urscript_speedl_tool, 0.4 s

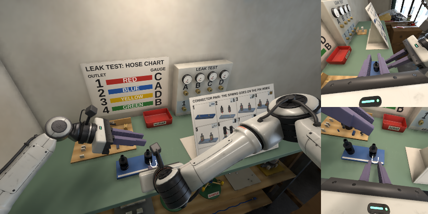R -22 511 337, -19 73 66, 96 0 28, 24. L -73 411 389, 83 48 30, 38 -8 -92, 24. Base. Camera 557, 0 56 83, 100 0 0

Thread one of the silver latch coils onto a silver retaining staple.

speedl(in_tool([0.000, 0.000, 0.000, 0.00, 0.00, 0.00]), a=5) # right
rq_move(218) # right
speedl(in_tool([-0.045, 0.007, 0.067, 0.02, -0.10, 0.19]), a=5) # left
rq_move(207) # left
set_base([0.000, 0.000, 0.000])
